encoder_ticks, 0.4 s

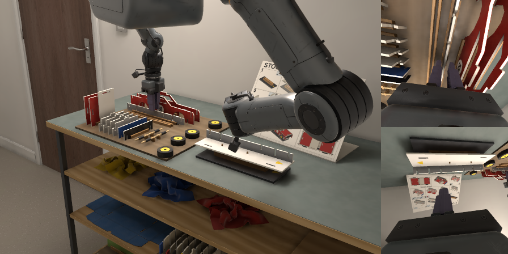R joints 21 45 -94 120 33 -34 29, 319 -18 181, 62 55 -56, -67 75 0, 0. L joints 48 77 -103 73 -35 5 24, 280 623 60, 0 0 -100, 92 40 0, 18. Torso joints 750. Base. Camera -360 -893 610, 44 82 -37, 88 -47 0
2283,2559,973,3411,2422,1662,2373,0,2593,2919,873,2884,1652,2099,2323,18,750,0,0,2048

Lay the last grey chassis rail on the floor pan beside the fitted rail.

2283,2560,973,3413,2422,1661,2372,0,2603,2877,814,2839,1696,2118,2344,18,749,0,0,2048
